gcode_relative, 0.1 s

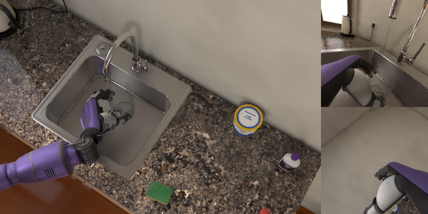R 669 -43 1530, -6 100 3, 97 5 24, 168, tips 26 -19 216, 37 182 218, 7 183 219, -22 184 213, -49 181 180. L 582 801 850, 65 32 -69, 44 -90 0, 103, tips 27 -17 218, 42 -150 219, 11 -144 218, -17 -70 111, -37 -69 100. Camera 659 24 2668, 6 37 -93, 98 -21 -2

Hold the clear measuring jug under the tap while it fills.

T2 G91 G1 X0.1 Y0.3 Z1.0 A0.0 B0.0 C0.0 S87.3
T2 M100 (ring) 0.1 -0.7 -1.4
T2 M100 (little) 0.4 -0.1 -1.4
